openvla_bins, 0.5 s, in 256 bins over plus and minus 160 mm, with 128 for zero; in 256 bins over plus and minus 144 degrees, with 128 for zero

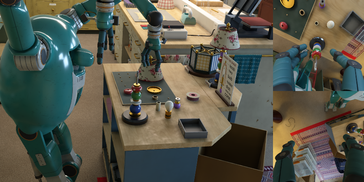R -112 -133 1226, -6 91 42, 12 -41 90, 126, tips 0 -75 146, 12 74 147, -12 74 147. L 73 -123 1728, -5 90 43, 60 37 -71, 62, tips 0 40 146, 12 -39 147, -12 -39 147. Base. Camera 1651, 6 -91 -42

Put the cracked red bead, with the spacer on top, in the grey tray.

128 128 128 128 128 128 255 128 128 128 128 128 128 128 128 128 81 133 97 126 147 137 125 128 128 128 128 128 128 128 128 128 128 128 128
